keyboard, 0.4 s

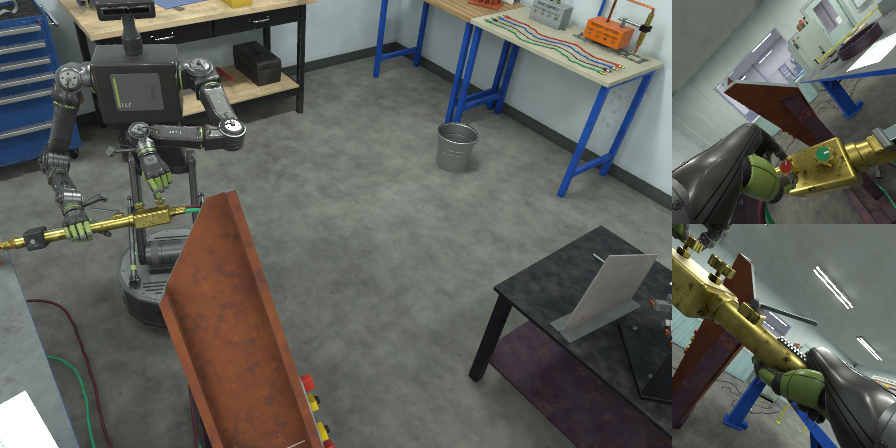R -683 1195 1236, 41 59 -70, 27 -81 -52, 0, tips 76 58 100, 20 33 82, 6 28 75, -8 25 73, -19 26 73. L -487 1089 1356, 27 89 -36, -41 45 79, 9, tips 18 -32 124, 15 -66 125, 6 -45 63, -10 -43 56, -22 -42 51. Base. Camera 2141, 4 65 76, 100 -6 0

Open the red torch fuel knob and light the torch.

R> d1 r16 w1 l1 L> r16 x9
